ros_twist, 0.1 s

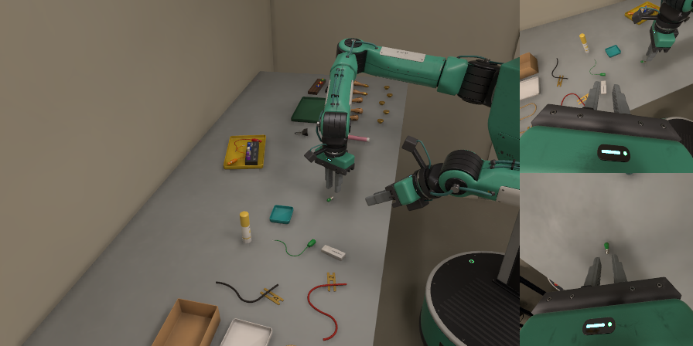R 563 -354 50, 0 0 -100, 19 -98 0, 21. L 675 -91 210, 26 -75 -61, -97 -17 -20, 24. Camera 1309 458 832, -43 -71 -55, -83 55 -7

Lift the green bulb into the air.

right_twist: {linear: {x: 0.003, y: -0.008, z: -0.036}, angular: {x: 0.01, y: 0.00, z: -0.09}}
right_gripper: {position: 0.021}
left_twist: {linear: {x: 0.000, y: 0.000, z: 0.000}, angular: {x: 0.00, y: 0.00, z: 0.00}}
left_gripper: {position: 0.024}
